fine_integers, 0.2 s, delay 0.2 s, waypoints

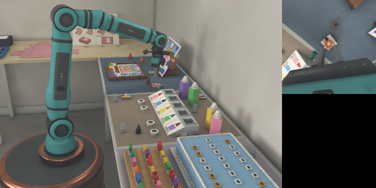R 664 44 78, 0 1 -100, 63 78 0, 27. Base. Camera -8 -1494 710, 32 85 -41, 94 -34 2
66375,4422,7790,-10508,-29545,-73,2702,0,0,0

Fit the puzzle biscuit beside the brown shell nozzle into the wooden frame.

66507,4038,6594,-10584,-29603,63,2701,-11,-10,-6
